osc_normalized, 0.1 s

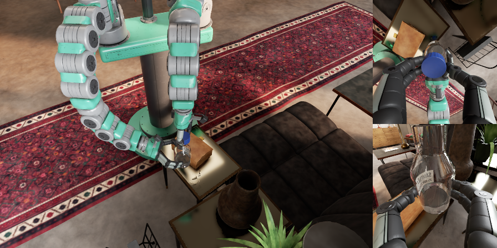R 657 -75 626, 48 82 -31, 87 -50 0, 61, tips 0 -41 145, 12 37 147, -12 38 147. L 660 -62 749, 1 -1 -100, 81 -58 1, 37, tips 0 27 145, 12 -28 146, -12 -28 146. Camera 1225 -257 1511, -62 23 -75, 34 94 0

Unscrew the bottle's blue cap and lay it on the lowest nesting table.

[0.000, 0.000, 0.000, 0.000, 0.000, 0.000, 0.26, 0.000, 0.000, 0.000, 0.000, 0.000, 0.000, 0.000, 0.000, 0.000, 0.013, 0.116, 0.009, -0.002, 0.000, -0.015, 0.64, 0.000, 0.000, 0.000, 0.000, 0.000, 0.000, 0.000, 0.000, 0.000]
